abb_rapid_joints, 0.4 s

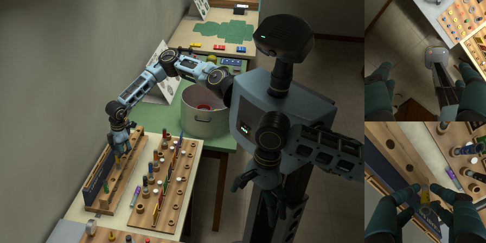R joints 49 88 -75 93 -93 63 89, 378 -511 179, 0 0 -100, -11 99 0, 15, tips 19 -15 131, 19 15 131, -19 16 131, -19 -16 132. L joints 146 59 -114 121 -54 98 -32, 350 216 526, 0 0 -100, 0 -100 0, 112, tips 19 66 131, 19 -66 131, -19 -66 131, -19 66 131. Torso joints 869. Base. Camera 853 563 1189, -49 -64 -59, -81 59 2
T_ROB_R: MoveAbsJ [48.6,87.8,-75.5,92.8,-93.0,63.1,89.2], vmax, fine, tool0;
T_ROB_R: g_MoveTo 14.7;
T_ROB_R: Set_thumb [18.6,-15.5,131.1];
T_ROB_R: Set_index [18.6,15.4,130.9];
T_ROB_R: Set_middle [-18.6,15.9,131.3];
T_ROB_R: Set_ring [-18.6,-16.0,131.6];
T_ROB_L: MoveAbsJ [146.2,59.1,-114.4,120.6,-54.0,98.3,-31.9], vmax, fine, tool0;
T_ROB_L: g_MoveTo 111.7;
T_ROB_L: Set_thumb [18.6,66.1,131.0];
T_ROB_L: Set_index [18.6,-66.1,131.0];
T_ROB_L: Set_middle [-18.6,-66.1,131.0];
T_ROB_L: Set_ring [-18.6,66.1,131.0];
Set_torso [869.2];
Set_base [0.0,0.0,0.0];

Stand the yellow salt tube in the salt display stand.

T_ROB_R: MoveAbsJ [46.2,84.3,-76.9,88.5,-93.4,59.4,88.3], vmax, fine, tool0;
T_ROB_R: g_MoveTo 14.5;
T_ROB_R: Set_thumb [18.6,-15.8,131.5];
T_ROB_R: Set_index [18.6,15.1,131.1];
T_ROB_R: Set_middle [-18.6,8.9,128.3];
T_ROB_R: Set_ring [-18.6,-9.2,128.7];
T_ROB_L: MoveAbsJ [146.3,59.2,-114.4,120.7,-54.0,98.3,-31.8], vmax, fine, tool0;
Set_base [-0.1,-0.1,0.0];
